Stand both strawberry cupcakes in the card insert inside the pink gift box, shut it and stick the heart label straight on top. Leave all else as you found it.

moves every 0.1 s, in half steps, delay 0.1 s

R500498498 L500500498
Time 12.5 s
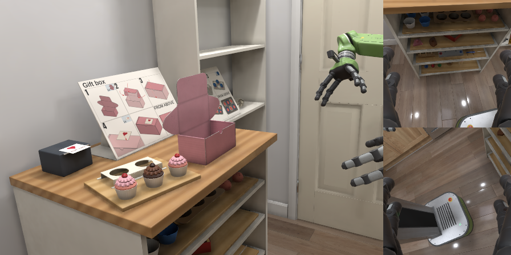C516 R621562534461561431441541569126t518426647i518574647m482574647r482426647e681520509 L586575416436551558567500574126t518574647i518426647m482426647r482574647e653538451

B503501499
B511505497
B523509494
R494502500 L494502500 B534514491
B543518489
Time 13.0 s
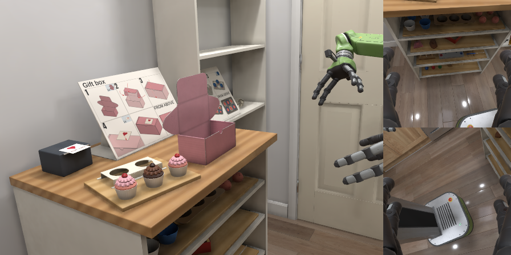C516 R617562535460561431441540570126t518426647i518574647m482574647r482426647e677520509 L581574417436550559568500574126t518574647i518426647m482426647r482574647e648538452

B551521487
B556523485
B558523484
B558523484
B556522485
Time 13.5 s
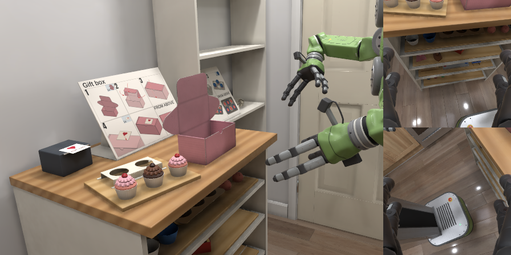C516 R590562542457561433445541573126t518426647i518574647m482574647r482426647e652520513 L548575426440551562571500570126t518574647i518426647m482426647r482574647e621538457

B551521486
B543517489
B535514491
B525510494
B513506496
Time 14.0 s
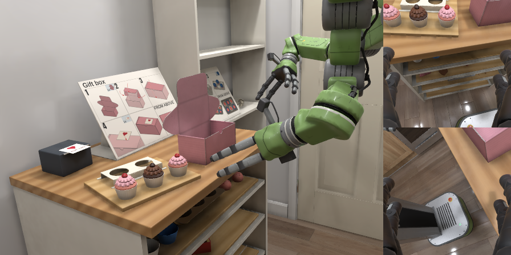C516 R569562549454561435448541575126t518426647i518574647m482574647r482426647e629520518 L522575436443551564574500567126t518574647i518426647m482426647r482574647e595538463

hold
hold
hold
hold
hold
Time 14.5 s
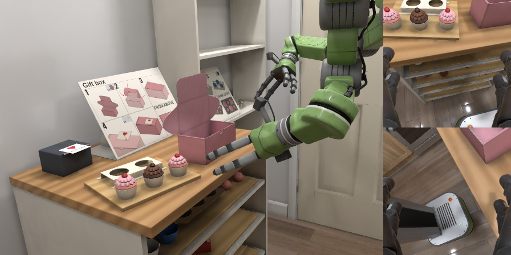C516 R569562549454561435448541575126t518426647i518574647m482574647r482426647e626520518 L522574436442550564575500567126t518574647i518426647m482426647r482574647e591538464

hold
hold
hold
hold
hold
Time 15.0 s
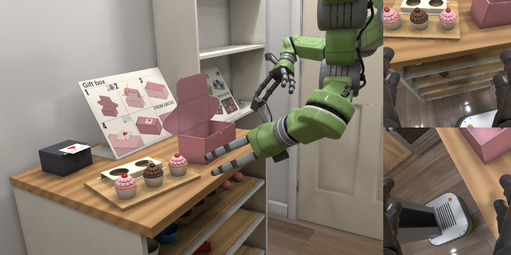C516 R568562550454561435449541575126t518426647i518574647m482574647r482426647e626520519 L521575436443551564575500567126t518574647i518426647m482426647r482574647e591538464

hold
R500500500504496502500
R498504500512488507500
R496506500519482513500
R496508500525474519500e498512498
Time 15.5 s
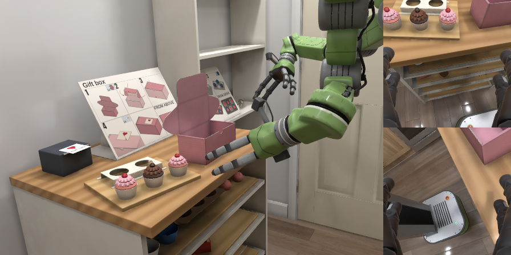C516 R568563550455563436443535574126t518426647i518574647m482574647r482426647e625520519 L521575436443551564575500567126t518574647i518426647m482426647r482574647e591538464

R496510502531466524500e498516498 Le500504500
R494512504539458526500e496518500 Le500500500
R492512506545450530500e496516498 Le500494500
R490514507548442532500e496518498 Le500494500
R488514509552434535500e496518498 Le500494500
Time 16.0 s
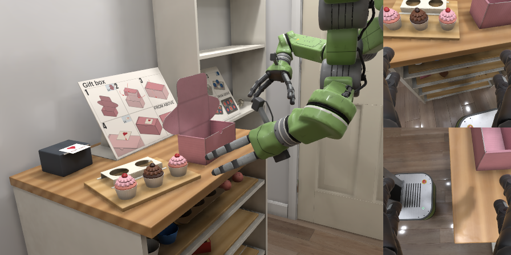C516 R567566551462573443416497554126t518426647i518574647m482574647r482426647e625523518 L521574436443551564575500567126t518574647i518426647m482426647r482574647e592538464

R487512511554428537500e496520496 Le500494500
R485508511556420539500
R483506511558414537500
R481502511560410535500
R479498513560408533500
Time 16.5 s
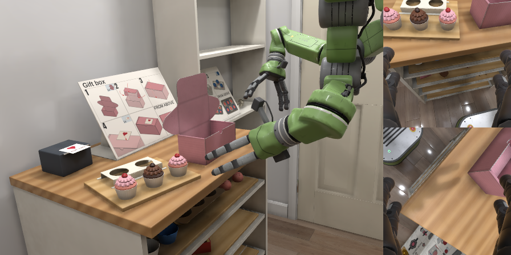C516 R563570555470587460412459477126t518426647i518574647m482574647r482426647e624527517 L521575436443551564575500567126t518574647i518426647m482426647r482574647e591537464

R479494513561406531500
R477492513559404527500
R477488511559404523500
R478484509557406521500
R480480509555410517500
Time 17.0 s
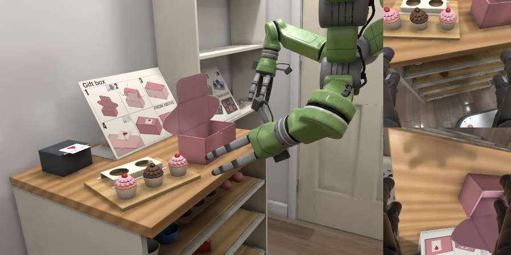C516 R557568560472595485476478405126t518426647i518574647m482574647r482426647e625526514 L521575436443551564575500567126t518574647i518426647m482426647r482574647e591537464

R480478507553414513500
R500500500502498500500
hold
hold
hold
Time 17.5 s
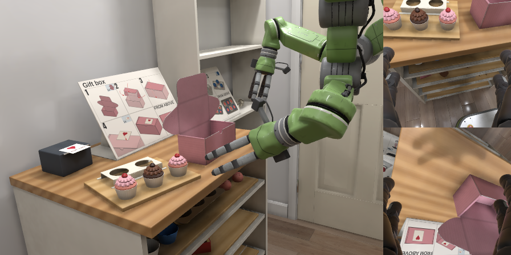C516 R556567561471595490492487401126t518426647i518574647m482574647r482426647e625526512 L521575436443551564575500567126t518574647i518426647m482426647r482574647e591537464

hold
hold
hold
R502498498
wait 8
R498498498504490500500t500504500i500496500m500496500r500504500 L481496489486510507500t500495500i500505500m500505500r500495500
R494494498508480498500t500510500i500490500m500490500r500510500 L459494478469520514500t500490500i500510500m500510500r500490500
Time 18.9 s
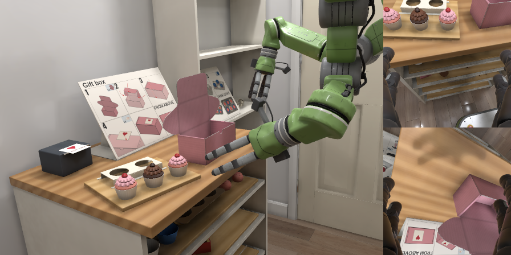C516 R556567561471595490492487401126t518426647i518574647m482574647r482426647e625526512 L521575436443551564575500566126t518574647i518426647m482426647r482574647e591537464

R486490497514468497500t500512500i500488500m500488500r500512500e485502511 L436492469451532522500t500488500i500512500m500512500r500488500e514520463
R502500498500500500500t500510500i500489500m500489500r500511500 L500500498500500500500t500490500i500511500m500511500r500489500
Rt500507500i500489500m500489500r500511500 Lt500493500i500511500m500511500r500489500
Rt500506500i500489500m500489500r500511500 Lt500495500i500511500m500511500r500489500
Rt500505500i500489500m500489500r500511500 Lt500495500i500511500m500511500r500489500
